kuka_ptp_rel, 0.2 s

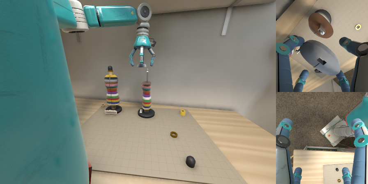R joints 131 62 -91 98 -37 115 151, 312 -221 510, -28 -20 -94, -9 98 -19, 126, tips 0 -73 123, 72 0 123, 0 72 123, -72 0 123. L joints 72 89 -59 92 -78 98 -19, 436 486 321, 0 -1 -100, 77 -63 0, 84, tips 0 49 123, 50 0 124, 0 -49 123, -50 0 124. Torso joints 517. Base. Head 56 18. Camera 129 77 334, 54 78 -31, 82 -57 0

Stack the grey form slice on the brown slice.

R: PTP_REL {A1 -0.07, A2 -0.03, A3 -0.02, A4 -0.11, A5 -0.07, A6 0.03, A7 -0.10}
L: PTP_REL {A1 0.75, A2 -2.83, A3 -0.44, A4 -3.69, A5 -1.66, A6 0.71, A7 -1.06}
L: GRIP(84.5)
L: SET_ring({ring_x 1.1, ring_y 0.0, ring_z -0.2})
